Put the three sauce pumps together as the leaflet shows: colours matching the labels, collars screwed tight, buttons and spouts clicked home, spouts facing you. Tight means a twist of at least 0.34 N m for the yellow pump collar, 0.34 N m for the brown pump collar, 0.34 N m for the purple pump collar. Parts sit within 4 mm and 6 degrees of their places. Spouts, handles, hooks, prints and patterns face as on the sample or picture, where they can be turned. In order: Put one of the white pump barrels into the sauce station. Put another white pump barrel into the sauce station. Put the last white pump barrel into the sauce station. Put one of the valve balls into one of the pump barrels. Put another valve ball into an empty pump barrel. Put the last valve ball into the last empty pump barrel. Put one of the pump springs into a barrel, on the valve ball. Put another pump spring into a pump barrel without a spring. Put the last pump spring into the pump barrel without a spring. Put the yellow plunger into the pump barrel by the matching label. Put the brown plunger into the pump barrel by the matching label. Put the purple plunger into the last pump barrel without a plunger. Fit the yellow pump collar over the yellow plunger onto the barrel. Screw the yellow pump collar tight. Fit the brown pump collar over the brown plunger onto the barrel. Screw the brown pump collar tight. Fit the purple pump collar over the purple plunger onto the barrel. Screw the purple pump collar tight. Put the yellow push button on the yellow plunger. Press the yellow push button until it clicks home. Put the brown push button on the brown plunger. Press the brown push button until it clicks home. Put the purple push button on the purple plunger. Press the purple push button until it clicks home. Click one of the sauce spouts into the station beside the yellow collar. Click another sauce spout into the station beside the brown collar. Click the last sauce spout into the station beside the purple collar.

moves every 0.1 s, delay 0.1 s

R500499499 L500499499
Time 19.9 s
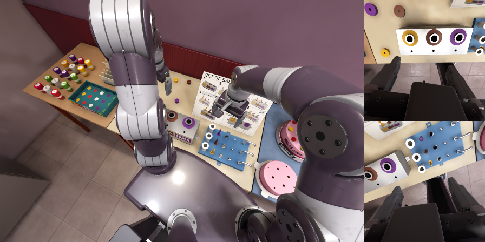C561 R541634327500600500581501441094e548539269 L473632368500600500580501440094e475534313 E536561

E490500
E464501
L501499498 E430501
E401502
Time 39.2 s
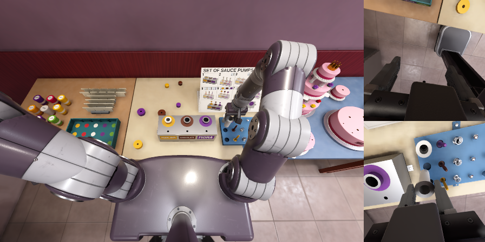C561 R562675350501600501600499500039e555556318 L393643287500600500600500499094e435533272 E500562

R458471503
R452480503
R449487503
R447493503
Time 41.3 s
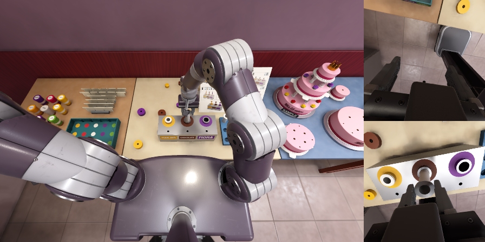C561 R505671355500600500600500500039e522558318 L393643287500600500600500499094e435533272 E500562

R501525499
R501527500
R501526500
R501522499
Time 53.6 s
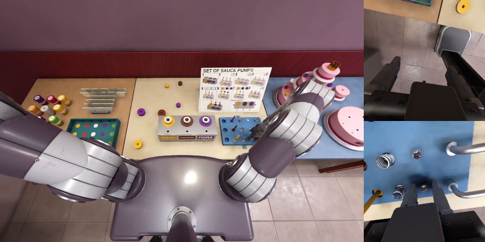C561 R607714333499600500600501500032e594590318 L393644287500600500600500499094e435533271 E500562

hold
R500499499500500500480
hold
hold
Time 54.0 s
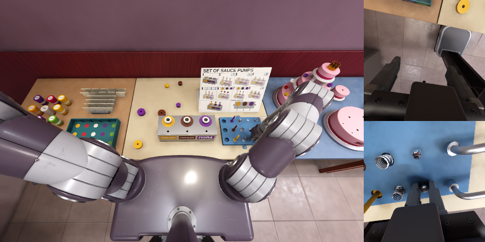C561 R607714333500600500600500500015e594590318 L393644287500600500600500499094e435533271 E500562

hold
R499492500
R499480500
R494467500
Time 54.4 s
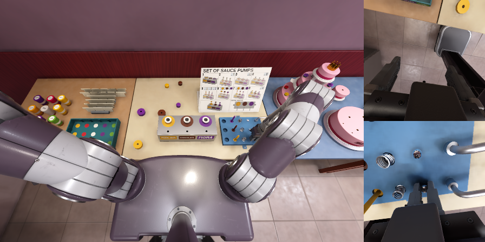C561 R607711333500600500600500500015e593587317 L393643287500600500600500499094e434533271 E500562

R487457501
R477455503
R466459505
R457467506
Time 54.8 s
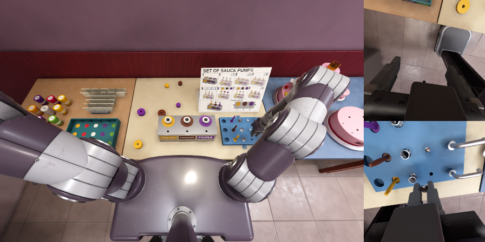C561 R598693335500600501600500500015e584570315 L393644287500600500600500499094e435533272 E500562

R452477507
R449485507
R447491507
R446494508500500500500
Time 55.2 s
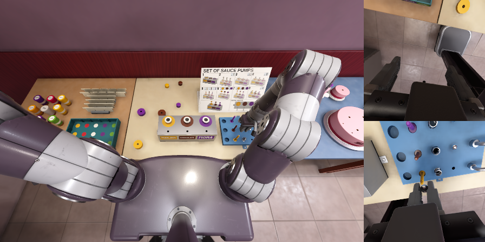C561 R578686338500600500600500500015e569562318 L393644287500600500600500499094e435533271 E500562

R445497508
R445497507
R445497508
R446497508
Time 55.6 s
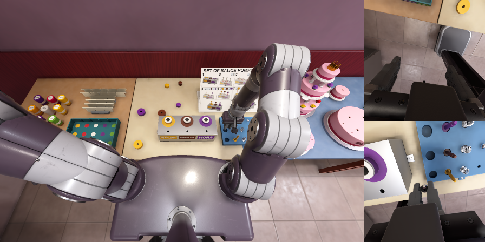C561 R555685341501600500600499500015e552561321 L393644287500600500600500499094e435533271 E500562

R446498508
R446497508
R445497509
R445497508
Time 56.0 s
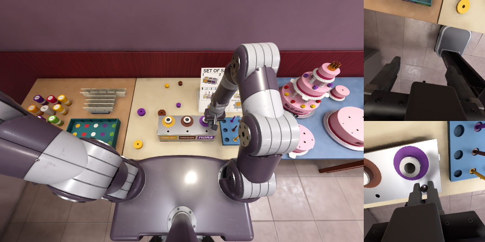C561 R533684345501600500600499500015e536561321 L393644287500600500600500499094e435533271 E500562

R445498508
R446497508
R446497508
R446498509
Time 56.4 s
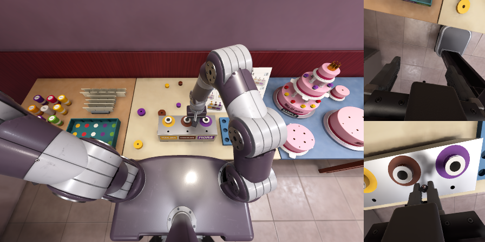C561 R510682349501600500600499500015e522562320 L393644287500600500600500499094e435533271 E500562

R446499508
R446499508
R446500508
R453502507
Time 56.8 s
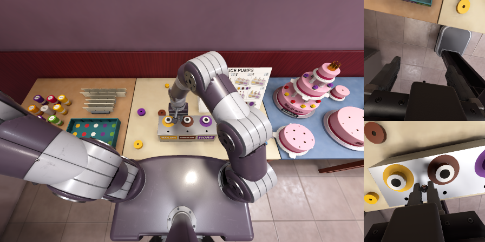C561 R488682353501600500600499500015e509568319 L394644287500600500600500499094e435533271 E500562

R465505505
R480505503
R492503501
hold
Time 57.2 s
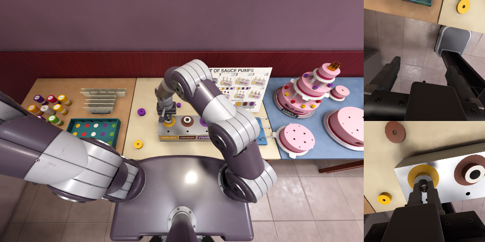C561 R478684354500600500600500500015e504572320 L394644287500600500600500499094e436533271 E500562

hold
hold
hold
R500502499
R500505499
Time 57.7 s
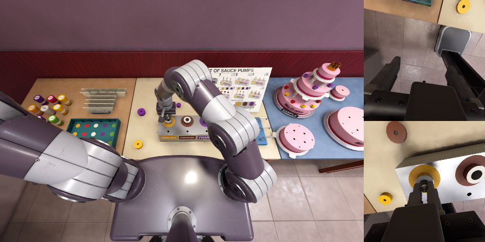C561 R477684354500600500600500500015e504573320 L394644287500600500600500499094e436533271 E500562

R500507499
R500507499
hold
hold
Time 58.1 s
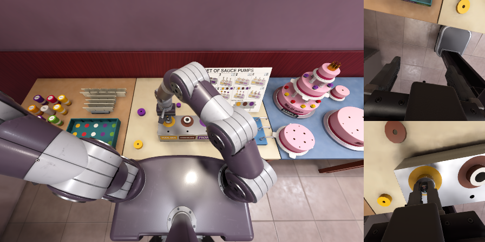C561 R477687354500600500600500500015e503575320 L394644287500600500600500499094e436533271 E500562

hold
hold
hold
R502499500
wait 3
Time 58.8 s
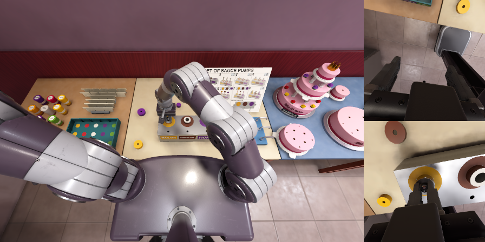C561 R477687355500600500600500500015e503575321 L394644287500600500600500499094e436533271 E500562

R501499499500500500509
hold
hold
hold
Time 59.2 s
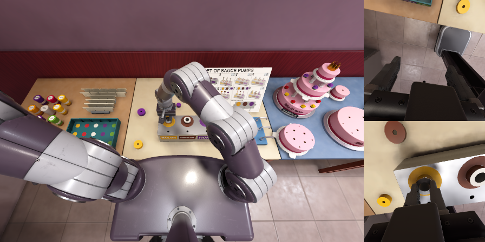C561 R477687354500600500600500500024e503575321 L394644287500600500600500499094e436533271 E500562

R504497499500500500509
R510492498
R522490498
R538491498
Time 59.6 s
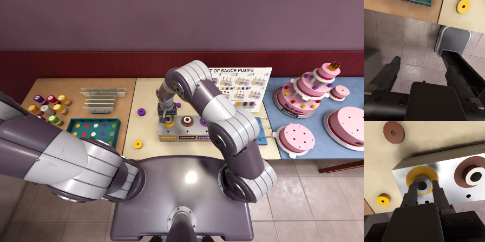C561 R482685354500600500600500500033e506572320 L394644287500600500600500499094e436533271 E500562

R549494497
R553496497
R553497497
R553498497
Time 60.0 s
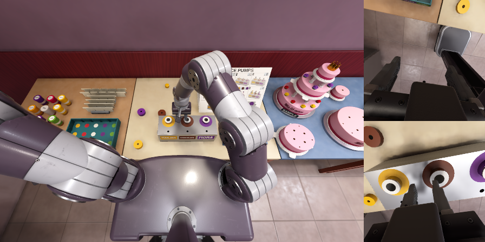C561 R502683353499600500600501500033e518565322 L394644287500600500600500499094e435533271 E500562

R554499497
R554499497
R554499497
R554499497
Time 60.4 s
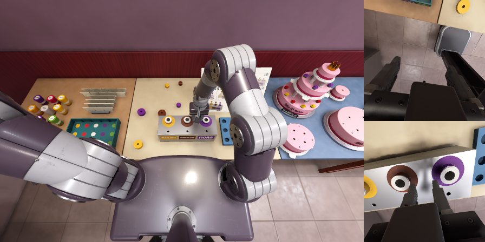C561 R524683352499600500600501500033e532562323 L393644287500600500600500499094e435533271 E500562

R554499497
R554499497
R554500497
R554499498
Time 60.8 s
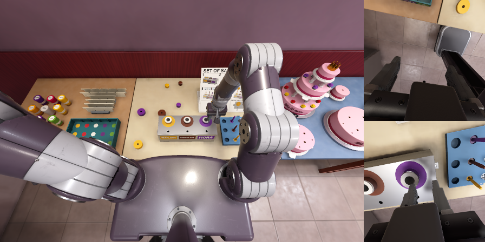C561 R546683351499600500600501500033e546561323 L393644287500600500600500499094e435533271 E500562

R554499498
R554499498
R554500497
R554500497
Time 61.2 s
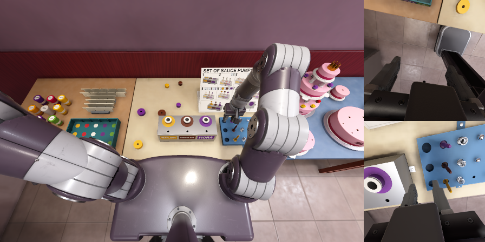C561 R569682350499600500600501500033e561562321 L393644287500600500600500499094e435533271 E500562

R554501498
R554503498
R553509498
R550516498
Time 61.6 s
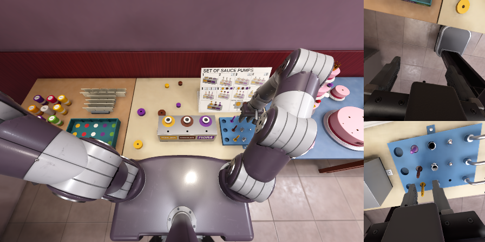C561 R591684350499600500600501500033e575566319 L393644287500600500600500499094e435533272 E500562

R545525499
R536534499
R525537499
R513533499e515528508 Le500501500
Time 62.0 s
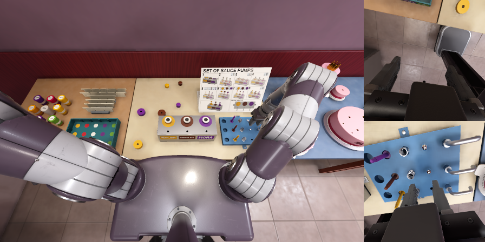C561 R606697349499600500600501500033e586579321 L393643287500600500600500499094e434533271 E500562

R505522499
hold
R500501500
hold
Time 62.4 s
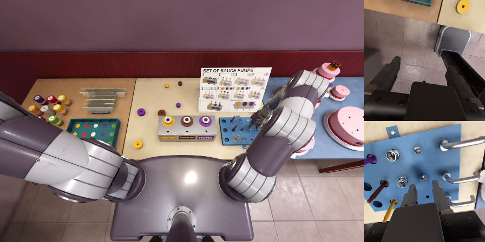C561 R607703349500600500600500500033e588584323 L393644287500600500600500499094e435534271 E500562

hold
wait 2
R499499500
hold
hold
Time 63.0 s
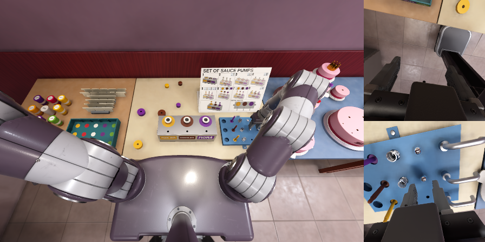C561 R607703349500600500600500500033e588584323 L393644287500600500600500499094e435534271 E500562

hold
R499508500
R499517500
R499521499
R500519500
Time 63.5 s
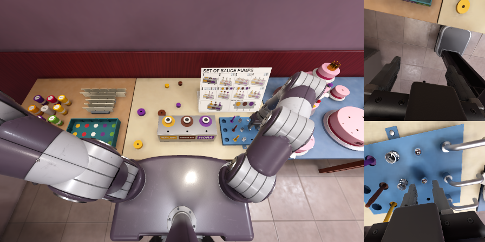C561 R607708349500600500600500500033e588589324 L393644287500600500600500499094e435534271 E500562

R499515499
R499511499
hold
R500501499
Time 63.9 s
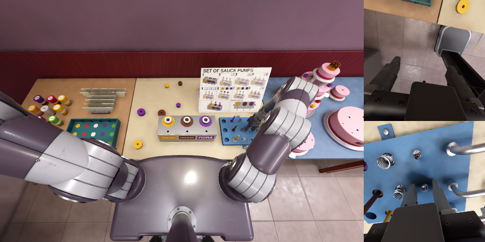C561 R607714349500600500600500500033e589594325 L393644287500600500600500499094e435534271 E500562

hold
hold
R500499500500500501480
hold
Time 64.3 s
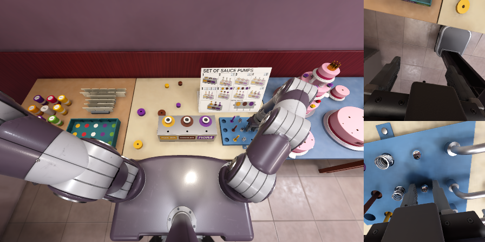C561 R607714349500600500600500500015e589594325 L393644287500600500600500499094e435534271 E500562

hold
hold
R499497499
R498486499
R494474500
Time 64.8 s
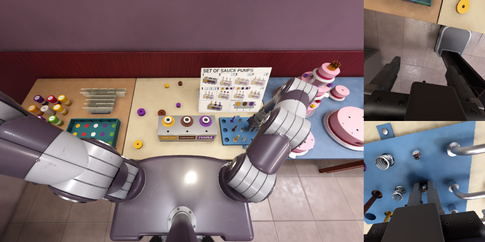C561 R607714349499600500600501500015e589592324 L393644287500600500600500499094e435534271 E500562

R483464500
R470460500
R459464500500500500500
R453472501
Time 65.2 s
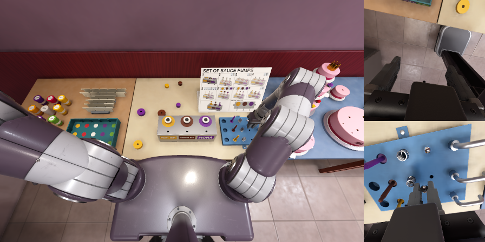C561 R598699350500600500600500500015e580577324 L393644287500600500600500499094e435534271 E500562

R449479501
R447483501
R446486501
R445488501
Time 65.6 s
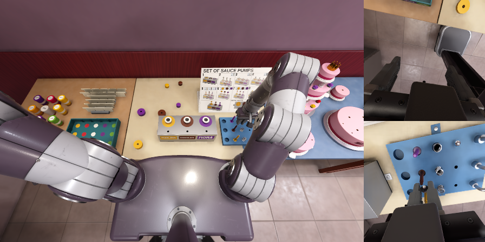C561 R577690351500600500600500500015e565568325 L393644287500600500600500499094e435534271 E500562

R445489502
R445489501
R445489501
R445489502
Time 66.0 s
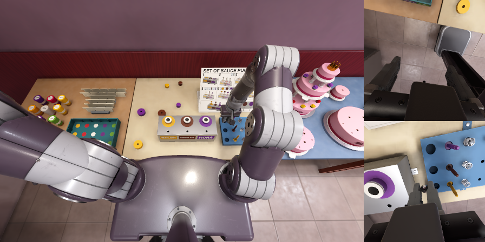C561 R554686352500600500600500500015e549563325 L393644287500600500600500499094e435533271 E500562

R445490502
R445490501
R446491502500500500500
R446492502
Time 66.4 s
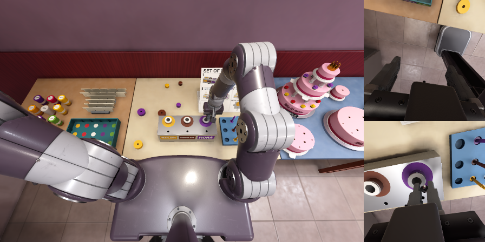C561 R531682353500600500600500500015e534561323 L393644287500600500600500499094e435533271 E500562

R445496502
R447500501
R460507501
R476512500
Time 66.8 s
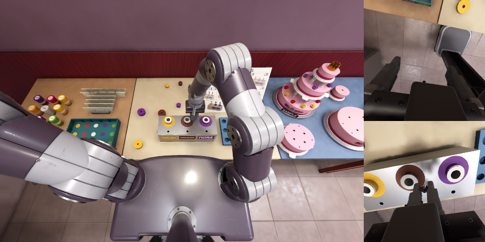C561 R509681354501600500600499500015e521564322 L394644287500600500600500499094e435533271 E500562

R489510500
hold
hold
hold
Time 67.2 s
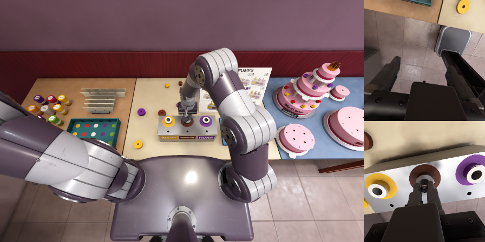C561 R505684354500600500600500500015e519566323 L394644287500600500600500499094e435533271 E500562

hold
hold
hold
R502499499
hold
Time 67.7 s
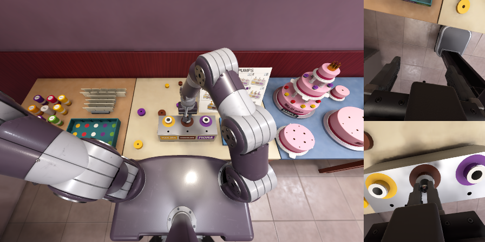C561 R505684354500600500600500500015e519566323 L393644287500600500600500499094e435534271 E500562

hold
hold
R501503500
R501506500
R501508499
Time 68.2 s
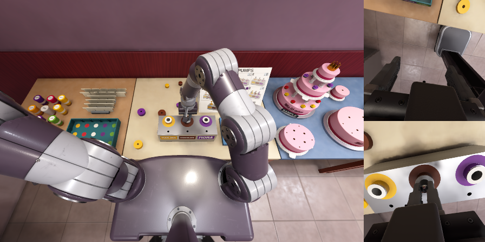C561 R505685355500600500600500500015e519567324 L393644287500600500600500499094e435534271 E500562

R501507499
R501504499
hold
hold
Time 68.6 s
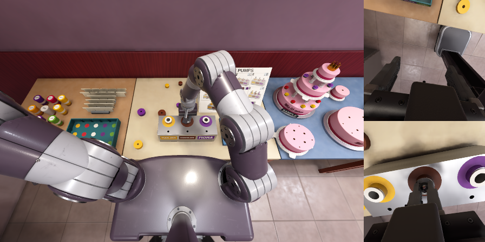C561 R505687354500600500600500500015e519569324 L393644287500600500600500499094e435534271 E500562

R501499499500500500509
hold
R502498500500500500509
R507494500
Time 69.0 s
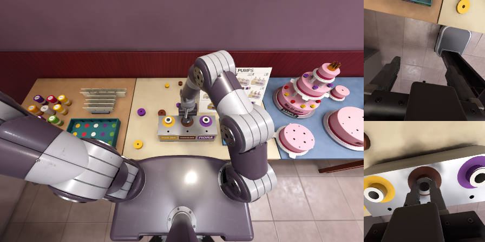C561 R505687355500600500600500500033e519568324 L393644287500600500600500499094e435534271 E500562

R516491501
R531492502
R544494504
R552497505
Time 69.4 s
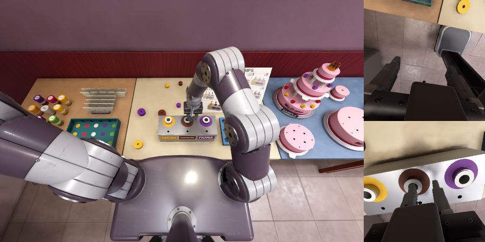C561 R517684356500600500600500500033e527565325 L394644287500600500600500499094e436534271 E500562

R555499506
R556501505500500500500
R555501505
R554501505
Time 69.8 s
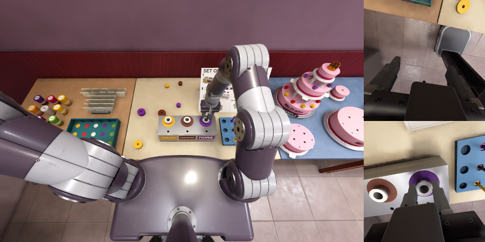C561 R539684358499600500600501500033e542565327 L393644287500600500600500499094e435534271 E500562

R555501505
R555502505
R555502506
R555501506
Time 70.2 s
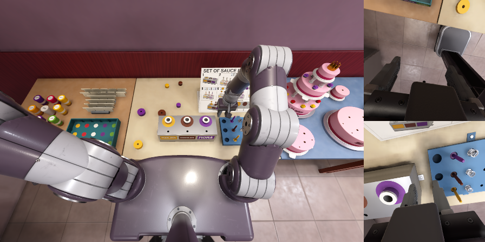C561 R562685361499600500600501500033e556567327 L393644287500600500600500499094e435534271 E500562

R555501506
R555503505
R555505506
R554508506
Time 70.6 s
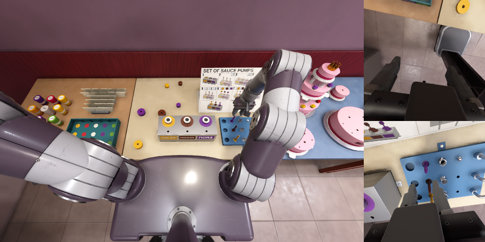C561 R585687363499600500600501500033e570572327 L393644287500600500600500499094e435534271 E500562

R552514506
R546523505
R539530504
R525531502
